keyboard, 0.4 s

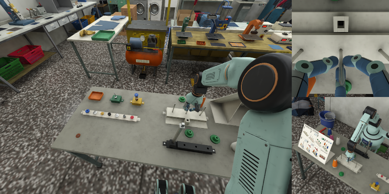R 287 593 410, 0 100 0, -78 0 62, 11, tips 0 -12 146, 11 7 146, -12 7 146. Base. Camera 1483, 0 76 65, 100 0 0

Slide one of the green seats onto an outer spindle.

> r40 s1 z61 thumb 0 -31 0 index 26 15 0 middle -27 15 0
